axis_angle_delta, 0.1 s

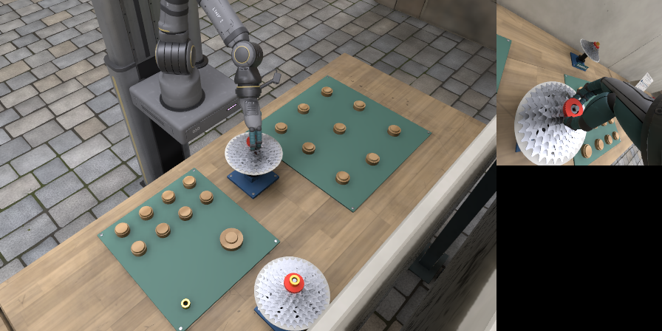R 428 -38 157, 0 0 -100, 75 -66 0, 33, tips 13 16 105, 21 62 106, 6 62 105. Base. Camera 915 -550 892, -45 46 -77, 70 71 1

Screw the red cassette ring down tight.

position: -0.1 0.0 -0.1; rotation: 0.00 0.00 -1.00 20.0; gripper: 1.8; thumb: 0.1 1.4 -0.2; index: -0.2 -1.0 -0.2; middle: 0.0 -1.0 -0.3
base: 0.0 0.0 0.0
